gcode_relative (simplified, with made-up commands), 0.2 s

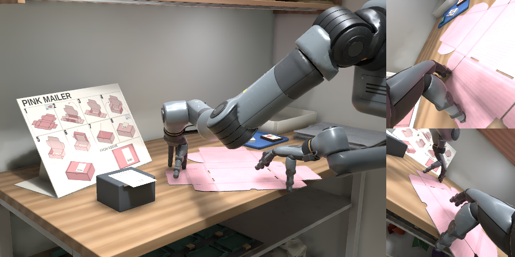R 431 96 831, 34 15 -93, 89 27 37, 96, tips 17 -13 122, 29 106 123, 6 107 125, -18 107 121. L 645 316 819, -2 10 -99, -84 53 7, 96, tips 17 13 122, 29 -106 123, 6 -109 124, -18 -107 121. Base. Camera -636 923 1292, 87 -44 -23, -45 -89 1

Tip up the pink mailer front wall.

T1 G91 G1 X7.1 Y-19.2 Z-0.2
T2 G91 G1 X-18.7 Y-4.2 Z-0.2 A-0.1 B0.0 C3.3 S96.0
